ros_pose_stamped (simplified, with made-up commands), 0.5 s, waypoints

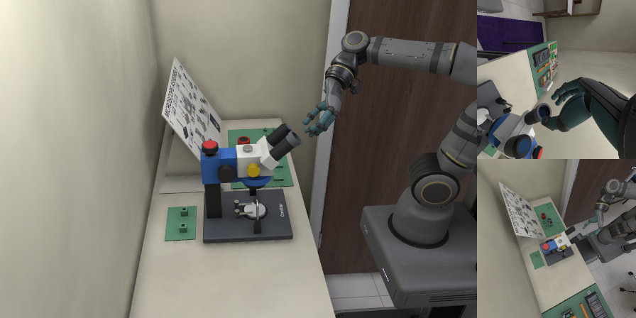R 356 -59 1114, 69 1 -72, 1 100 3, 34, tips 13 15 104, 20 64 105, 5 61 105. Base. Camera 559 763 1597, -4 -82 -57, -100 6 -2
pose: {position: {x: 0.3563, y: -0.0586, z: 1.1136}, orientation: {x: 0.011, y: 0.928, z: 0.012, w: 0.373}}
gripper: {position: 0.0343}
thumb: {thumb_x: 0.0130, thumb_y: 0.0154, thumb_z: 0.1041}
index: {index_x: 0.0198, index_y: 0.0636, index_z: 0.1050}
middle: {middle_x: 0.0053, middle_y: 0.0609, middle_z: 0.1049}
base: {forward: 0.0000, left: 0.0000, turn_left: 0.000}

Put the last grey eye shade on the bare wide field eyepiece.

pose: {position: {x: 0.3384, y: -0.1583, z: 1.0852}, orientation: {x: 0.286, y: 0.950, z: 0.038, w: 0.122}}
gripper: {position: 0.0476}
thumb: {thumb_x: 0.0130, thumb_y: 0.0094, thumb_z: 0.1041}
index: {index_x: 0.0198, index_y: 0.0697, index_z: 0.1050}
middle: {middle_x: 0.0053, middle_y: 0.0695, middle_z: 0.1050}
